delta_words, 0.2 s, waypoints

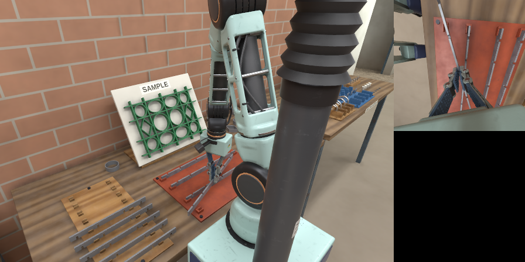R 65 579 713, 0 100 2, -87 -1 49, 5. Base. Camera 650, 0 48 88, 100 0 0

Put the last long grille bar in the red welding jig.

R right 53 down 3 away 7 cw 13 tipright 1 close 5 B500500500
